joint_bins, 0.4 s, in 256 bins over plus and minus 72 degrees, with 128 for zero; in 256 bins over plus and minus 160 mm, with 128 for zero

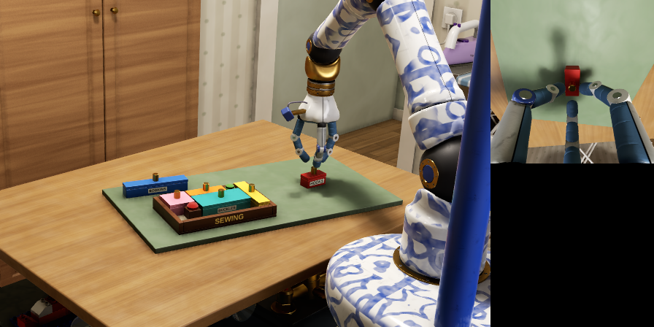R joints 19 37 -7 91 5 53 10, 524 -201 77, 0 0 -100, 80 -60 0, 24, tips 0 -20 147, 17 10 147, -17 10 147. Torso joints 528. Base. Camera -575 1094 720, 66 -65 -37, -69 -72 4

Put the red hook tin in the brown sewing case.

128 131 128 129 128 124 128 26 128 134 128 123 126 128 132 126 128 128 128 128 128
